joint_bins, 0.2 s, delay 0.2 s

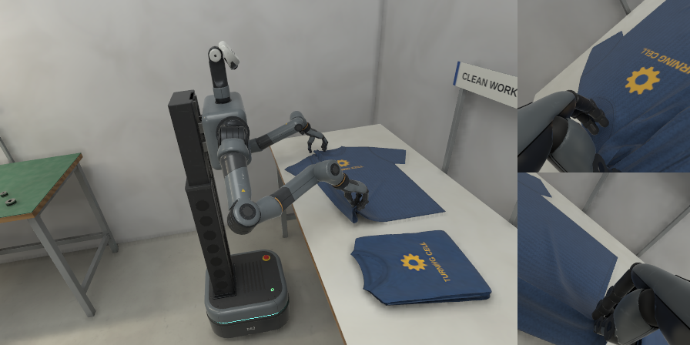R joints -8 60 -14 129 26 -61 44, 504 -303 895, 8 1 -100, 100 2 8, 0, tips 15 38 123, 24 50 125, 6 51 124, -13 48 121. L joints -3 13 -4 119 7 -78 10, 516 282 848, 0 0 -100, -100 -1 0, 59, tips 16 -9 123, 27 -85 124, 6 -85 125, -16 -86 121. Torso joints 661. Base. Camera 88 -1242 1655, 5 86 -51, 99 -12 -11

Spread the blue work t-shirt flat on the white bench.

128 128 128 128 128 128 128 0 128 128 128 128 128 128 128 128 128 128 128 128 126 127 127 125 127 133 128 159 128 128 128 128 128 128 128 128 128 128 128 128 128 128 128 128
